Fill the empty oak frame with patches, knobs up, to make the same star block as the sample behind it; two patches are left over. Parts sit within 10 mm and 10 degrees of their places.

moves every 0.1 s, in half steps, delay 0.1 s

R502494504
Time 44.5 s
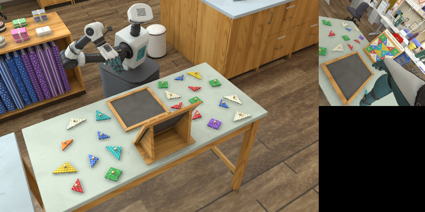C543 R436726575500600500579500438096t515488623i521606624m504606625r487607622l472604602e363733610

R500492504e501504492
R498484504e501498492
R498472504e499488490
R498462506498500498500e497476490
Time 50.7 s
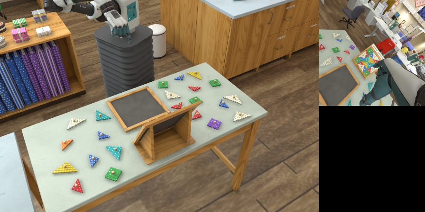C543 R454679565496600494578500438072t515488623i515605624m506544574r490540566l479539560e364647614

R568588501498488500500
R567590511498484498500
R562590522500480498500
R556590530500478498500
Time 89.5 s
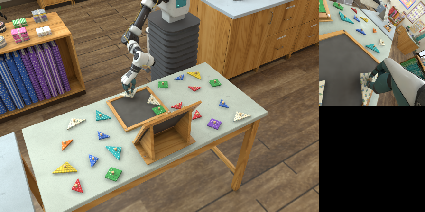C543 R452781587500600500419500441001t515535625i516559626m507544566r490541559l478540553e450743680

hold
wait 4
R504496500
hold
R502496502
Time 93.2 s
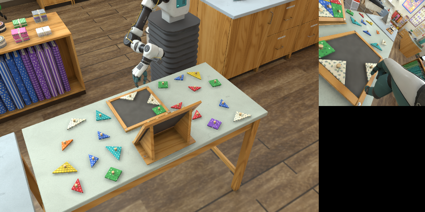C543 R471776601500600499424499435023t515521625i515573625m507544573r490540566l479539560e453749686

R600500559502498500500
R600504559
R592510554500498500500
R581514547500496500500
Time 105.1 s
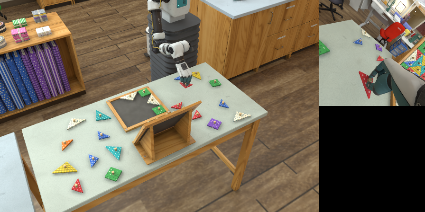C543 R537775596500600500550500413002t515533624i516557626m506544567r490541560l478541554e497759683

R402492445500506500500
R404496444500506500500
R402498445498506500500
R400502443498506500500
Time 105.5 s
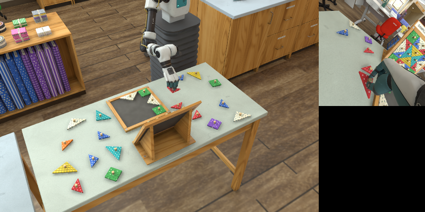C543 R517774584500600501546501411002t515533624i516557626m506544567r490541560l478541554e478752675

R400504443498506500500
R406508446500506500500
R417514454500506500500
R435522464
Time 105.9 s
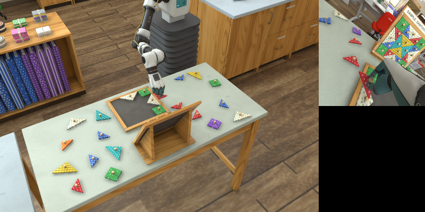C543 R496775571500600501542501409002t515533624i516557626m506544567r490541560l478541554e468743669

R454526477498504502500
R477520490
R492508497
hold
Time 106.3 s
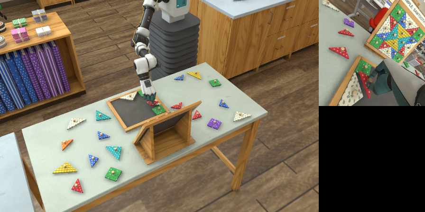C543 R486781565500600501540501408002t515533624i516557626m506544567r490541560l478541554e467740666

hold
hold
hold
R500508504
R500520502
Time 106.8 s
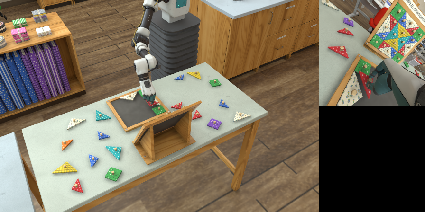C543 R485781565500600500540501408002t515533624i516557626m506544567r490541560l478541554e468740666

R500526502500502500500
R502520502
R504512504
R506504506
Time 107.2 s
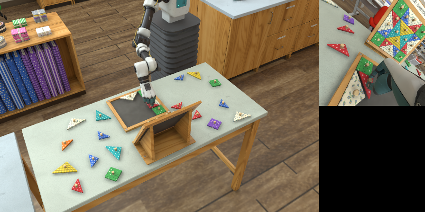C543 R486786564500600501539501408002t515533624i516557626m506544567r490541560l478541554e469741666

R515500507
R520498507
R514498505
R506498504t502507498r499500499l500500499
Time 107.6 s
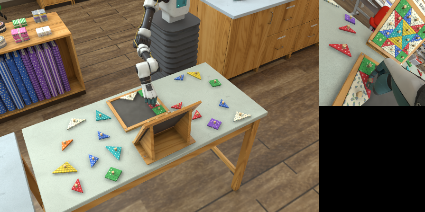C543 R488788565499600500539501408002t515533624i516557626m506544567r490541560l478541554e471742666

hold
hold
Rt501504500i500496499
R502496504t499500500i500501500r501500501l500500501
R502494504t500498500i500502500
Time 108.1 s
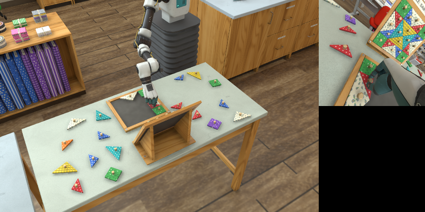C543 R488788565500600500539500408003t514532625i516556626m506544567r490541559l478541554e471742666

R502492504t500496500i499504500
R500486502t501490499i499513499m500500502r500500502l501500501
R500478502t501487499i499516499m500500505r500499503l500500502
R504464502t501493499i500512499m500500505r499499504
